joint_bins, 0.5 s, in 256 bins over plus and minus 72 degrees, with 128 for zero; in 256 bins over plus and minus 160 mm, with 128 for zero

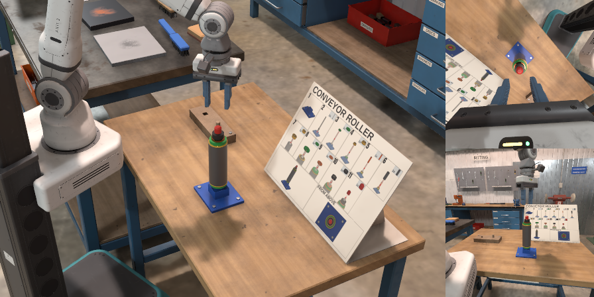R joints 64 8 111 0 61 90, 252 -388 1108, 0 0 -100, -44 90 0, 40. Torso joints 515. Camera -757 -1294 1943, 61 54 -59, 66 -75 0

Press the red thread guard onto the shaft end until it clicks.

128 126 125 128 133 128 93 128
